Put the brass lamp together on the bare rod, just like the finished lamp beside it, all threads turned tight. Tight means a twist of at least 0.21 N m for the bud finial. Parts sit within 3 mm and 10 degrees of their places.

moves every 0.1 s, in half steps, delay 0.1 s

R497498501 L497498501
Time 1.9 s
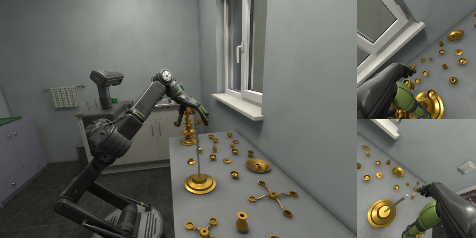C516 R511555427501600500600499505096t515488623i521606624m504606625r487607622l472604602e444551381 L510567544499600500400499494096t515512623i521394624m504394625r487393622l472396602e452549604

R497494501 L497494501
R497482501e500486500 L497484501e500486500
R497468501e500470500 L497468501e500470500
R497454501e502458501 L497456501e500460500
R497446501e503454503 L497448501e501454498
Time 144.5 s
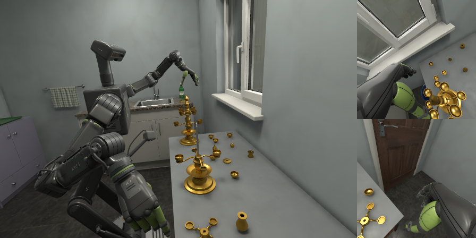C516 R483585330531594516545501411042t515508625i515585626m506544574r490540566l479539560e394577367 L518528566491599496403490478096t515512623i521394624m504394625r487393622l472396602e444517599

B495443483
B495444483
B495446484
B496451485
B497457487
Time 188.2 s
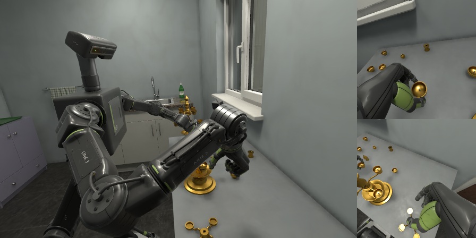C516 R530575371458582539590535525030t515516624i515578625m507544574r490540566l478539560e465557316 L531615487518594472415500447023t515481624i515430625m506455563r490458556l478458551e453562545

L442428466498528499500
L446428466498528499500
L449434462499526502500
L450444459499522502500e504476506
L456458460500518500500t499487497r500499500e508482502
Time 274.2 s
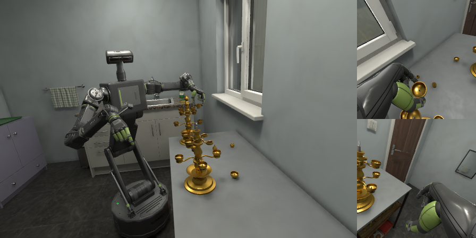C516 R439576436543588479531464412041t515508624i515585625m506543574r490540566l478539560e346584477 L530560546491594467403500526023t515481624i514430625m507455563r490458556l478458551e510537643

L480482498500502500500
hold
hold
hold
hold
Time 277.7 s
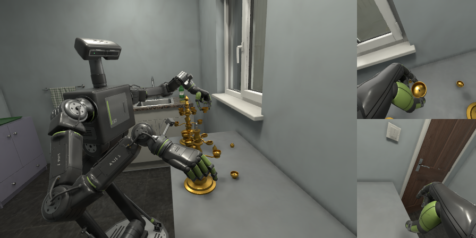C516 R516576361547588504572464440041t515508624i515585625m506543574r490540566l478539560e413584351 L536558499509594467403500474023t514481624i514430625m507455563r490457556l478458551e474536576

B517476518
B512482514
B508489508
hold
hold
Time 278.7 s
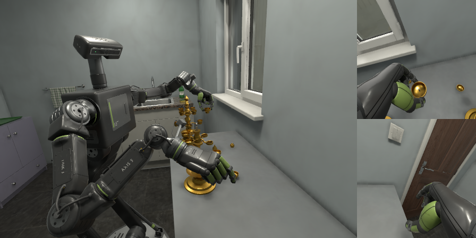C516 R526576357547588506575464444041t515508624i515585625m506543574r490540566l478539560e425584339 L538558496510594468405500469023t514481624i514430625m507455563r490457556l478458551e472536567

hold
hold
L490502486
L483506467
L476512450
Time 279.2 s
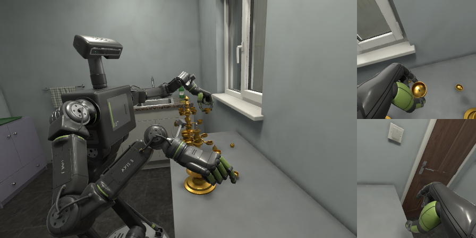C516 R526576357547588506575464444041t515508624i515585625m506543574r490540566l478539560e425584339 L537559493511594468405500469023t514481624i514430625m507455563r490457556l478458551e474537565

L472518438
L467522426500502500500
L462522416
L459520413500502500500
L460518417e553512435
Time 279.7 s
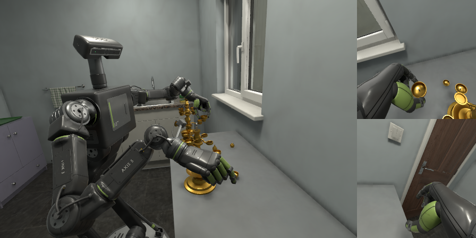C516 R526576356547588506575464444041t515508624i515585625m506543574r490540566l478539560e425584339 L529564475510594468405500470023t514481624i514430625m507455563r490457556l478458551e483540556

L464514429e545508441
L471512442e536508442
L478512457
L487512470
L492506487
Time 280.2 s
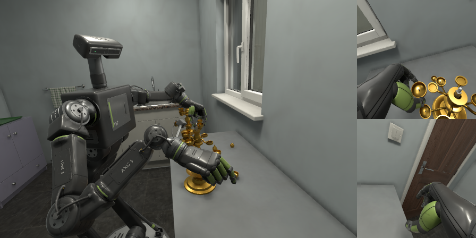C516 R526576356547588506575464444041t515508624i515585625m506543574r490540566l478539560e425583339 L522569458510594468405500470023t514481624i514430625m507455563r490457556l478458551e494543541

L497500497
hold
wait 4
L499496504
hold
hold
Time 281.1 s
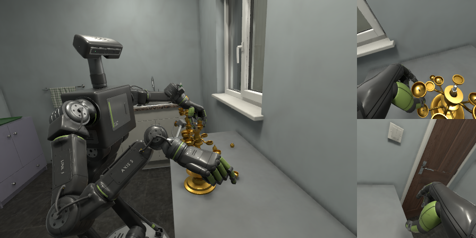C516 R526576356547588506575464444041t515508624i515585625m506543574r490540566l478539560e425583339 L522569457510594468405500470023t514481624i514430625m507455563r490457556l478458551e495544539

L497498501
hold
L501498496
L506498489
L512500483499500502500
L516502476
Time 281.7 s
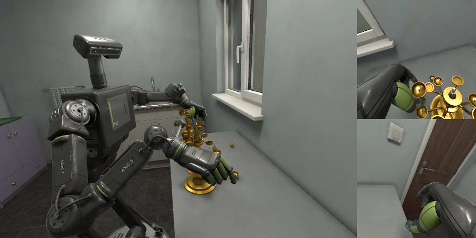C516 R526576356547588506575464444041t515508624i515585625m506543574r490540566l478539560e425583339 L523569456510594468404500470023t514481624i514430625m507455563r490457556l478458551e496544538

L516504476497500501500
L515506480
L509506486
L504506495500498500500
L499508502
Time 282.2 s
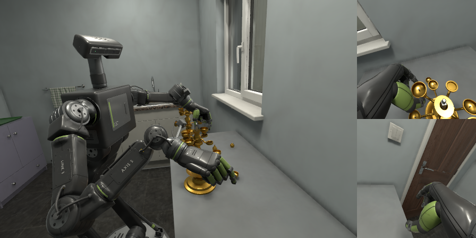C516 R526576356547588506575464444041t515508624i515585625m506543574r490540566l478539560e425583339 L527572450509594467405498470023t514481624i514430625m507455563r490457556l478458551e498546532

L497512501
L497514501
L497512501
L497506501
L497502501
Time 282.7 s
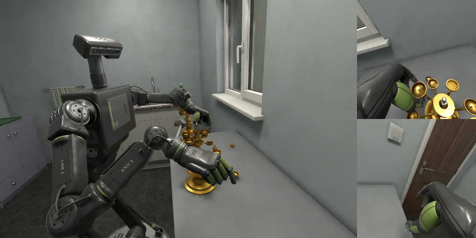C516 R526576356547588506575464444041t515508624i515585625m506543574r490540566l478539560e425583339 L527575450509594467405499469023t514481624i514430625m507455563r490457556l478458551e497548533

hold
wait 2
Lt500493499i501507499
Lt499500500i500501500
Lt500502500i500498500
Lt500504500i500496500
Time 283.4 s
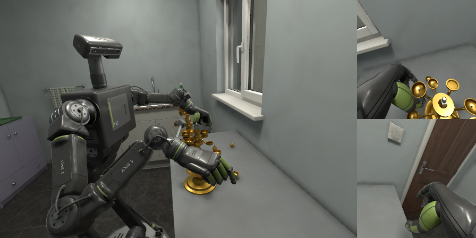C516 R526576356547588506575464444041t515508624i515585625m506543574r490540566l478539560e425583339 L527575450509594467405498470024t514481624i514429626m507455563r490457556l478458551e497548533

Lt500510500i500488500m500501503r500501502l500501501
Lt501511500i501486500m500500506r500502506l501503503
Lt501506500i501491500m500500506r500501504l501502505
Lm500500506l500501503
Lm500501505r500502503l500500502
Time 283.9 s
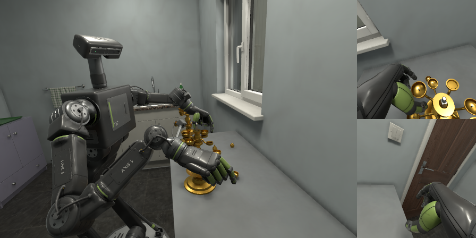C516 R526576356547588506575464444041t515508624i515585625m506543574r490540566l478539560e425583339 L527575450509594467405498470042t515492624i515415626m507456568r490459560l479461554e497548533

Lr500502504l500500502
Lm500500502l501500502
Lr500500502l501500502
L499492504500502500500l501500502
L498480508500504500500r500499501
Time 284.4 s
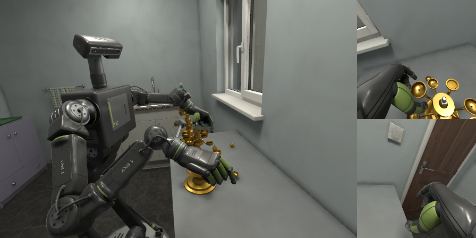C516 R526576356547588506575464444041t515508624i515585625m506543574r490540566l478539560e425583339 L527575450509594467405498470042t515492624i515414626m507456574r490461564l479461558e497548533

L499466515500506500500r500499501l500500501
L505454518500510500500l500500501e496470526
L515452520501514498500
L527462521501516498500
L542482520500520500500
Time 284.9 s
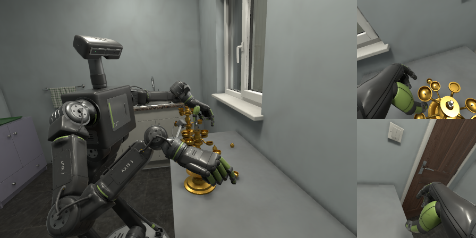C516 R526576356547588506575464444041t515508624i515585625m506543574r490540566l478539560e425584339 L529567453507594467403499477042t515492624i515414626m507456574r490460566l479461559e496542537

L561506520500526500500
L573530520498530499500
L579548517499532497500
L578566513499534497500
L572578506499536497500
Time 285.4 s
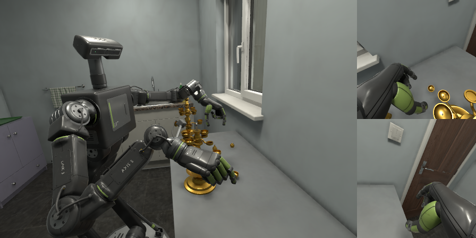C516 R526576356547588506575464444041t515508624i515585625m506543574r490540566l478539560e425584339 L547572459497594466400499505042t515492624i515414626m507456574r490460566l479461560e492546544

L563584500499534497500
L554590490501530498500e510530470
L545594483501528498500e510532463
L537598478499526497500e513538454
L523600474499522497500
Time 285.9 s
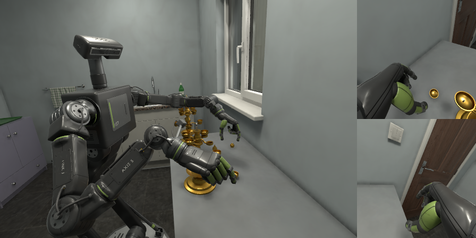C516 R526576356547588506575464444041t515508624i515585625m506543574r490540566l478539560e425584339 L562593458488594468405499532042t515492624i515414626m507456574r490460566l479461560e493553539

L512600470501520498500
L504592470501516498500
L496580473500512500500
L492564479500508500500
L490548484
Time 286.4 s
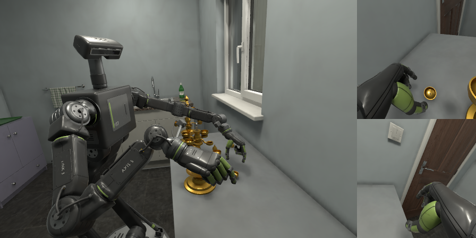C516 R526576356547588506575464444041t515508624i515585625m506543574r490540566l478539560e425584339 L565619451483594470412500548042t515492624i515414626m507456574r490460566l479461560e495564526

L492530491499502497500
L495512496
hold
hold
hold
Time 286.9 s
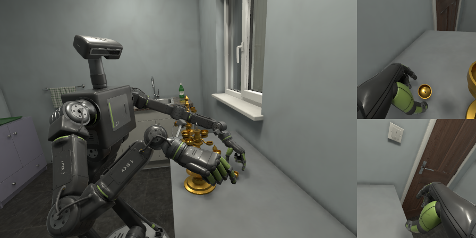C516 R526576356547588506575464444041t515508624i515585625m506543574r490540566l478539560e425584339 L564626448483594470413501550042t515492624i515414626m507456574r490460566l479461560e494568523

L494510494502500501500t500495500i500503500
L491522489
L489530488501500503500i500503500
L492530491t500496500i500504500
L495522496i500504500
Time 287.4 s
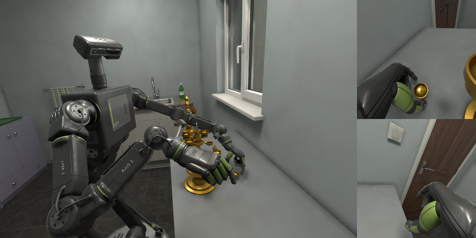C516 R526576356547588506575464444041t515508624i515585625m506543574r490540566l478539560e425584339 L563631446482594471413499550036t515488624i515418626m507456574r490460566l479461560e494569520

L496512499t500497500i500505500
Lt500496500i500505500
Li500506500
Lt500496500i500506500
Lt500496500i500506500
